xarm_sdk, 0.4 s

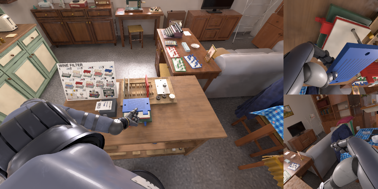R 407 -452 566, 61 63 -48, 78 -59 22, 96, tips 15 -12 123, 21 106 124, 4 106 125, -13 107 122, -28 104 102. L 412 293 142, 99 9 -8, 7 13 99, 6, tips 15 -37 124, 24 -57 126, 8 -58 125, -10 -43 56, -22 -42 51. Base. Head 35 51. Camera 113 43 782, 52 36 -78, 57 -82 0
right.set_servo_cartesian([407.5, -451.6, 565.5, 155.6, -58.2, 73.9])
right.set_gripper_position(850)
right.move_thumb(14.9, -12.0, 123.1)
right.move_index(21.1, 105.6, 124.2)
right.move_middle(3.9, 106.3, 125.3)
right.move_ring(-12.6, 106.7, 121.6)
right.move_little(-28.2, 104.3, 102.2)
left.set_servo_cartesian([412.0, 293.2, 141.6, 94.7, 7.2, 96.0])
left.set_gripper_position(50)
left.move_thumb(14.7, -36.9, 123.9)
left.move_index(23.9, -57.2, 125.5)
left.move_middle(8.1, -57.9, 125.3)
left.move_ring(-9.9, -42.8, 55.5)
left.move_little(-21.9, -42.0, 50.8)
base.move(0.0, 0.0, 0.0)
head.move(34.6, 50.8)

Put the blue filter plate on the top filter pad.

right.set_servo_cartesian([407.4, -451.9, 565.5, 155.6, -58.2, 74.0])
left.set_servo_cartesian([413.5, 293.3, 133.4, 94.7, 7.4, 95.8])
left.set_gripper_position(0)
left.move_thumb(18.6, -70.8, 107.0)
left.move_index(20.8, -40.9, 118.8)
left.move_middle(4.7, -42.5, 117.6)
left.move_ring(-10.0, -42.7, 55.7)
left.move_little(-21.4, -41.6, 51.2)
